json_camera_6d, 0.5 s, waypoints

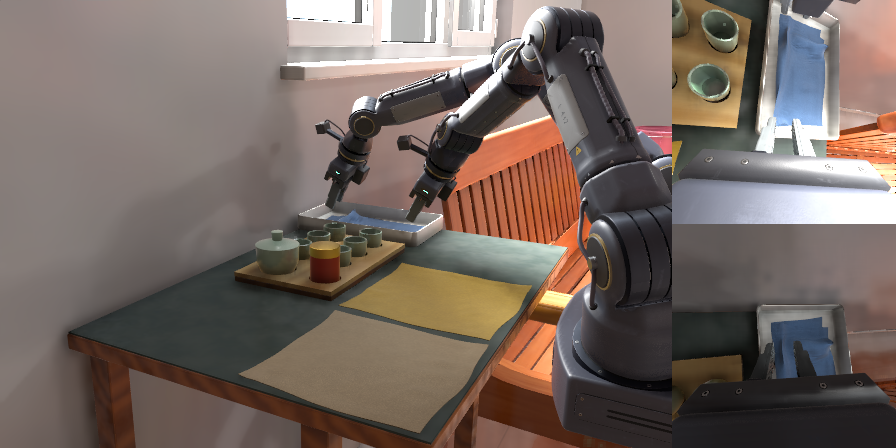R -3 -56 1468, -29 73 62, 47 -46 75, 27. L 166 -26 1373, -30 64 70, 46 -55 70, 22. Base. Camera 411, 0 -96 -27
{"right": {"position": [-0.003, -0.056, 1.468], "rotation": [-0.832, -0.516, 0.207, 0.471, -0.457, 0.755], "gripper": 0.027}, "left": {"position": [0.166, -0.026, 1.373], "rotation": [-0.836, -0.533, 0.127, 0.456, -0.549, 0.701], "gripper": 0.022}, "base": [0.000, 0.000, 0.000]}

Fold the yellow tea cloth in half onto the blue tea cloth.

{"right": {"position": [0.013, -0.084, 1.448], "rotation": [-0.830, -0.517, 0.210, 0.471, -0.448, 0.760], "gripper": 0.030}, "left": {"position": [0.182, -0.051, 1.349], "rotation": [-0.836, -0.535, 0.121, 0.455, -0.553, 0.698], "gripper": 0.030}, "base": [0.001, -0.001, 0.000]}
